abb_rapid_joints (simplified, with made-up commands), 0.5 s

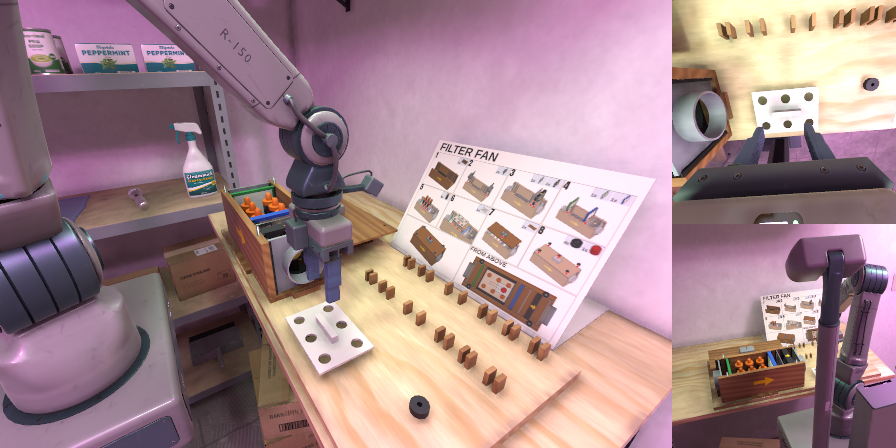R joints 68 13 56 131 -16 43 1, 393 -103 130, 0 1 -100, -4 -100 -1, 56. Torso joints 592. Base. Camera 210 -458 416, 46 78 -42, 85 -53 -4
MoveAbsJ [67.9,13.5,55.5,130.9,-16.1,42.6,0.9], v10, fine, tool0;
g_MoveTo 55.9;
Set_torso [591.8];
Set_base [0.0,0.0,0.0];

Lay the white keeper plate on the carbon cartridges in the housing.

MoveAbsJ [61.8,19.4,49.2,133.1,-25.0,36.5,8.3], v100, fine, tool0;
Set_base [-0.1,0.0,0.0];
